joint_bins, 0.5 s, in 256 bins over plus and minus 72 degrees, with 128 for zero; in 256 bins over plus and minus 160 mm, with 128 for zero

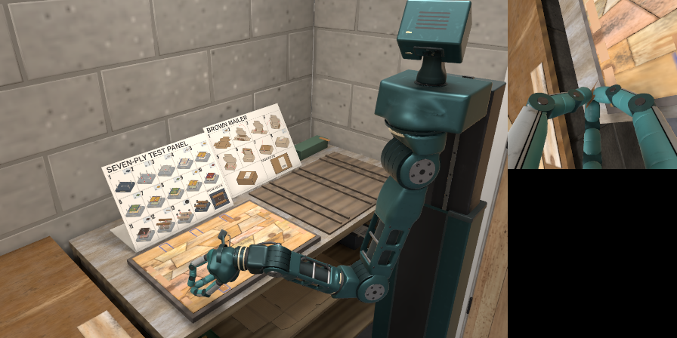R joints 36 7 114 -37 -41 -146, 452 -369 92, 40 -61 -68, -31 61 -73, 4, tips 0 -10 152, 9 5 152, -9 5 152. Torso joints 595. Base. Camera 976 387 867, -64 -63 -44, -69 72 -3

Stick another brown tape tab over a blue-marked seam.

147 143 111 127 129 129 4 128 128 128 128 128 128 128 128 128 128 128 128 128
